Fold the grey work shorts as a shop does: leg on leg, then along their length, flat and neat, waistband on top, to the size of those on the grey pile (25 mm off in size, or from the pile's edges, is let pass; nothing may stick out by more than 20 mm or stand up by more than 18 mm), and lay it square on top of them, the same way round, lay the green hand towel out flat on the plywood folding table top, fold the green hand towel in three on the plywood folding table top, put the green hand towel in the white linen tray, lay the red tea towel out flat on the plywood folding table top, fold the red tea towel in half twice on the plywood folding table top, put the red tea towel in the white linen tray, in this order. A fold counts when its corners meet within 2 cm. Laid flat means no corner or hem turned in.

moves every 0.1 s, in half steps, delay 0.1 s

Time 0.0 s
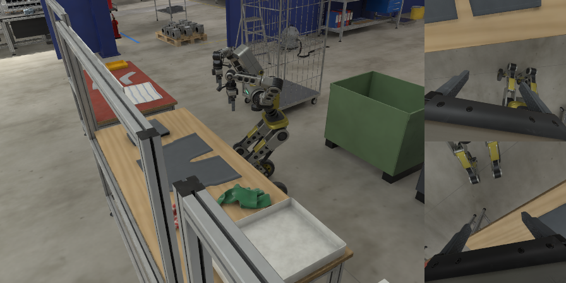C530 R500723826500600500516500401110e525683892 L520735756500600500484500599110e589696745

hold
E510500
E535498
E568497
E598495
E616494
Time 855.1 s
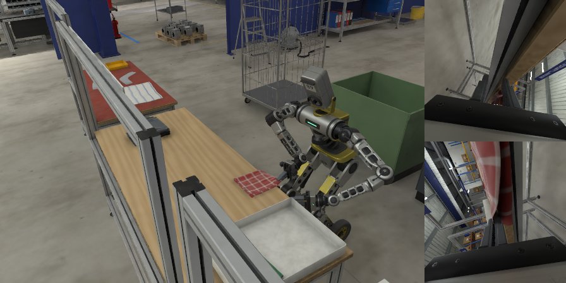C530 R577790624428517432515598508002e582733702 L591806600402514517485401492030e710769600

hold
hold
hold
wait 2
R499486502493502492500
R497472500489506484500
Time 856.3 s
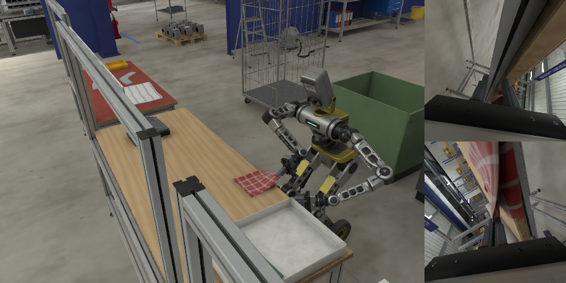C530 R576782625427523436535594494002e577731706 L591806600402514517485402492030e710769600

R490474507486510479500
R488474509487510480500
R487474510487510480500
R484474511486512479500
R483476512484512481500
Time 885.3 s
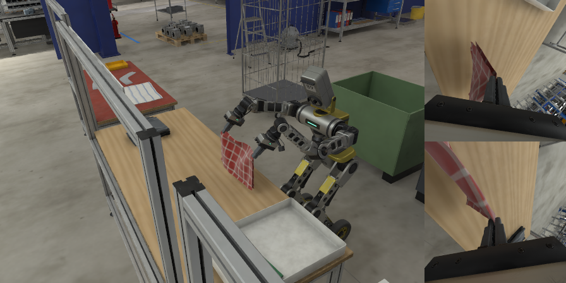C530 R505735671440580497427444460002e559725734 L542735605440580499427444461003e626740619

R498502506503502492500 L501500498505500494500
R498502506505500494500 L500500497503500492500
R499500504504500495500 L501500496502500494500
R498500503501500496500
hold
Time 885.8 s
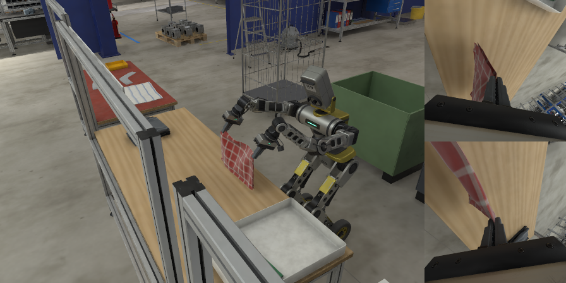C530 R504736673445584500424450459002e561723731 L542735604444583501424450459003e625735621

hold
hold
hold
hold
hold
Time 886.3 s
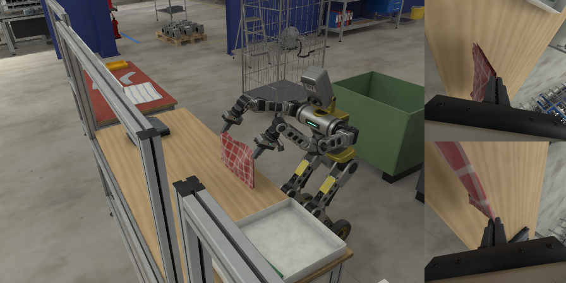C530 R504736673446584499423450459002e561723731 L542735604444583501424450459003e625735621

hold
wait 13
B505500500
B517500500
R498502499 B532500500
L497504498501500498500 B542500500
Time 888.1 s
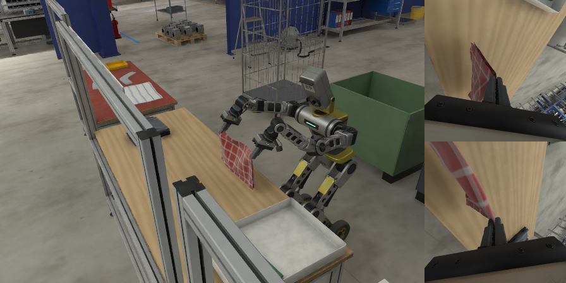C530 R500735670445584499424450459002e559723729 L538735602444583501424449459003e623735620

B543500501
B534500501
B517500500
hold
hold
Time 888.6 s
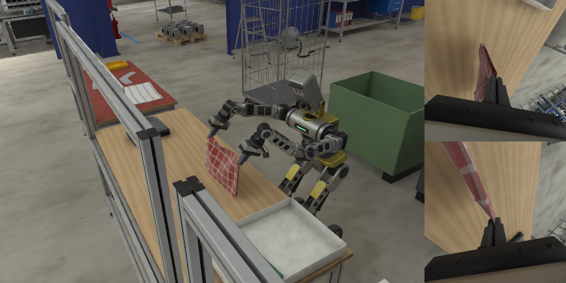C530 R485736661446584500423451459002e543723719 L523736592445583502424450459003e607735610

hold
hold
hold
hold
hold
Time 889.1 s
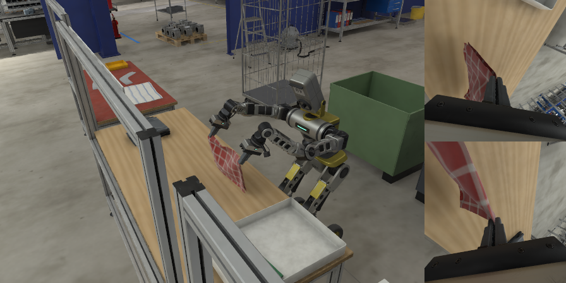C530 R486735662446584499423450459002e543723719 L524735593445583501424450459003e608735610

R494504498 L496504499
R487508498 L492510497
R485512496 L491512496
R485510496 L491512496
R485510496 L490510497
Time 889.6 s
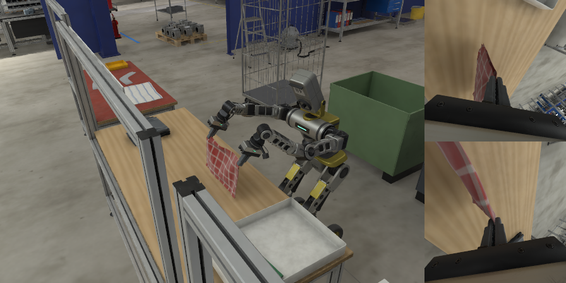C530 R484737661446584500423450459002e544723718 L523737592445583502424450459003e607735611

R487510498 L491510498
R487510498500500503500 L492510497
R488510496 L491510496
R492506497
hold
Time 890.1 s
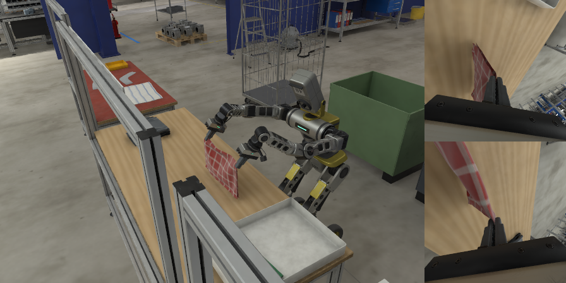C530 R480740660445583500424450459002e544724716 L520740591445583502424450459003e606734612

hold
hold
R499500502
hold
hold
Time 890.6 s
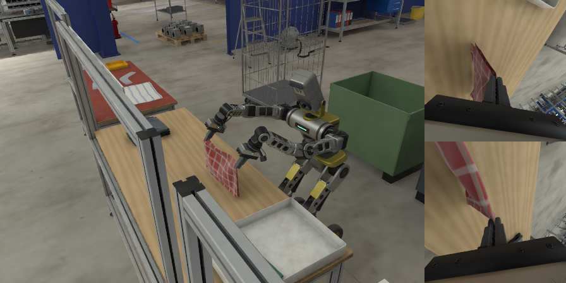C530 R480740660445583500424450459002e545724716 L520740591445583501424450459003e606734612

hold
hold
L502500501
hold
hold
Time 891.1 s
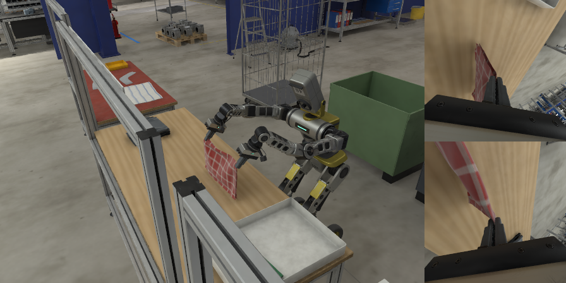C530 R480740660445583500424450459002e545724716 L520740591445583501424450459003e606735612

hold
hold
hold
hold
hold
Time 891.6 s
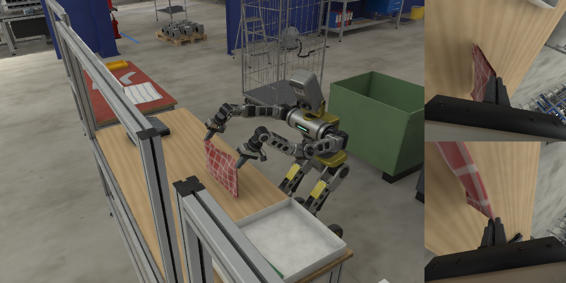C530 R480740660445583500424450459002e545724716 L520740591445583501424450459003e606735612

hold
hold
hold
hold
hold
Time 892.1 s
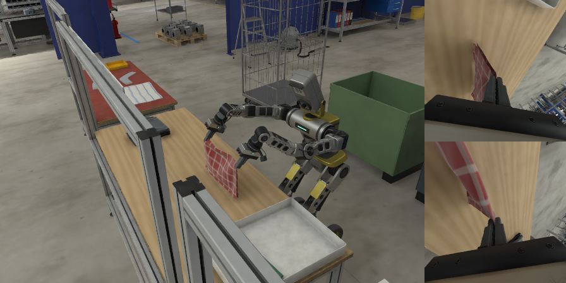C530 R480740660445583500424450459002e545724716 L520740591445583501424450459003e606735612

hold
hold
hold
hold
L501502498
R506508502501500498500 L506512502
